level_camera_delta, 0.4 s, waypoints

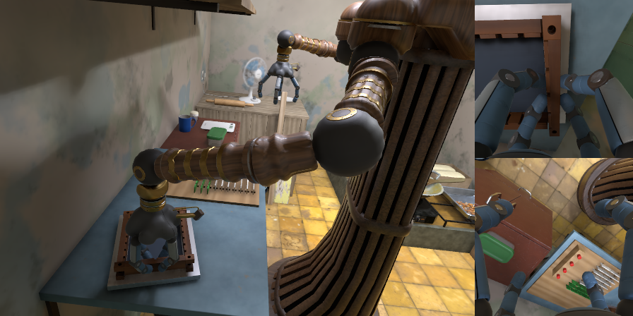R 240 368 1547, 0 100 0, -22 0 -97, 157, tips 0 -89 179, 89 0 179, 0 88 179, -88 0 179. L -166 605 598, -1 100 0, 84 1 -54, 28, tips 0 24 178, 25 -1 178, 1 -24 178, -24 1 178. Base. Camera 665, 4 43 90, 100 -8 0

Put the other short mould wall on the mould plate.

R500500500500500500499t500499500i500500500m500500500r500500500 L500510500500499500485t500495497i494505497m495507497r506495497 B500500500
